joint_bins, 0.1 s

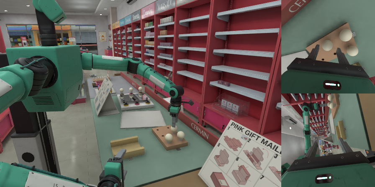R joints 57 86 -101 105 3 56 -47, 412 -351 183, 22 96 -16, 0 -16 -99, 74. L joints 83 15 -108 62 93 -70 23, 710 88 106, 0 0 -100, -42 -91 0, 60. Torso joints 755. Base. Camera 465 -875 618, 3 95 -30, 100 -4 -2

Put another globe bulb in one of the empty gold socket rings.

128 128 128 128 128 128 128 172 127 128 128 127 127 129 128 140 128 128 128 128
